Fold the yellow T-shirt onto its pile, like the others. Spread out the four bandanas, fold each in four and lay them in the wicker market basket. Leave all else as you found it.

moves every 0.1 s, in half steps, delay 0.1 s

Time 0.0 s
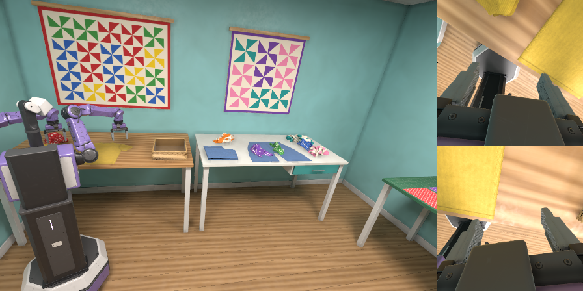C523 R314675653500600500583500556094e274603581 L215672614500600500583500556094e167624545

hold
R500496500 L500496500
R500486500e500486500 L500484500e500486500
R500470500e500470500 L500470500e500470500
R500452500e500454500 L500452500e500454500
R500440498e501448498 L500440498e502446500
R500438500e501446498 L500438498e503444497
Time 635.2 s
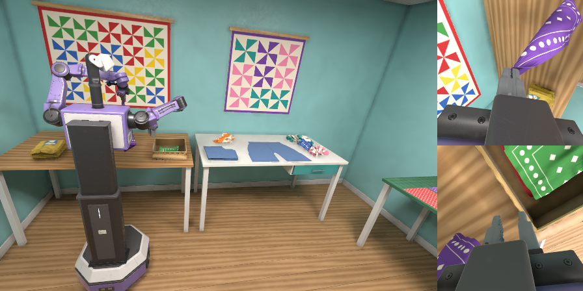C523 R372672678498597522597507477027e438583625 L328592651475578557490557418001e262543595

L497508503
L496518507
L493532512
L490542519
L485554529
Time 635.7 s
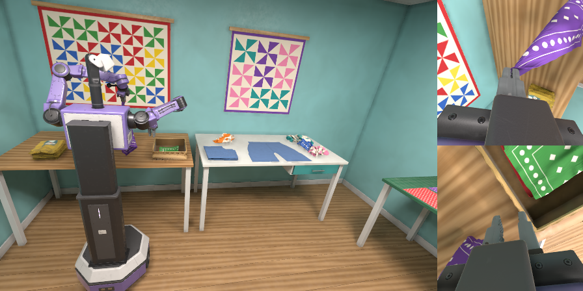C523 R372672677498597522597507477027e438583625 L327596653475578557490557418001e261544597

L480562536
L478566543
L477564547
L475562548
L475562548
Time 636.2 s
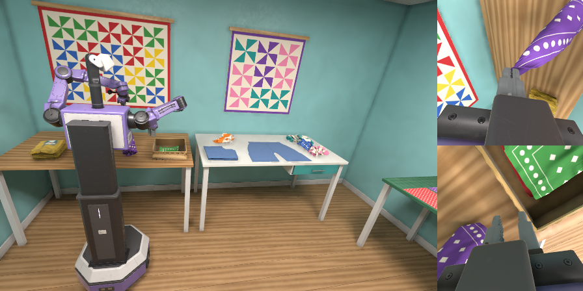C523 R372672678498597522597507477027e438583625 L323610662475578557490557418001e258550605

L475562548
L475562548500500498500
L475564548
L475562548
L474564546
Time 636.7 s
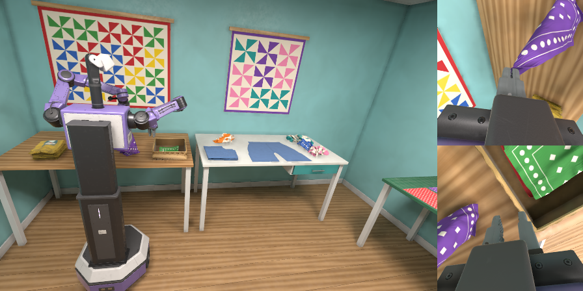C523 R372672678498597522597507477027e438583625 L318623672476578557491557418001e256556610

L474562546501502498500
L474564544
L472562544
L470564543e493532522
L470562543
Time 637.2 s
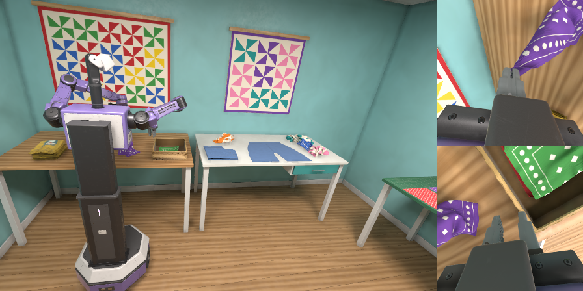C523 R372672678498597522597507477027e438583625 L312637682477579557490557418001e254564617

L467564539500502500500
L464562538
L459562535498504499500
L457562534
L455562532
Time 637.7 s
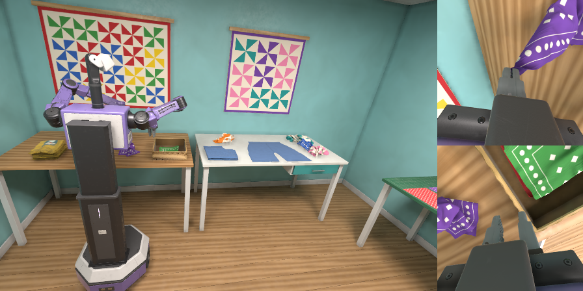C523 R372672678498597522597507477027e438583625 L303652692478579557489556418001e250573622

L452560531498502500500
L452558529
L449558527498504500500
L447558526
L444556524498502499500
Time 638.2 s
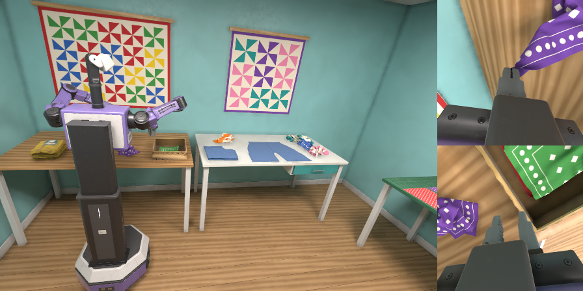C523 R372672678498597522597507477027e438583625 L294664698479580556488555417001e246580624

L442554525498502499500
L444554523
L442552523498504500500e477530500
L441552521e479528499
L438550522498506500500
